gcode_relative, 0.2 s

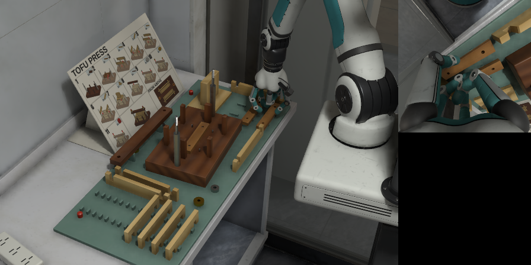R 364 -347 824, 0 0 -100, 99 -12 0, 41, tips 0 -29 147, -20 7 93, 17 23 147, -16 23 146, 12 4 123. Base. Camera 10 1234 1960, 28 -74 -61, -94 -35 0

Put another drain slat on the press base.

G91 G1 X0.3 Y0.6 Z-13.8 A0.0 B0.0 C0.0 S40.8
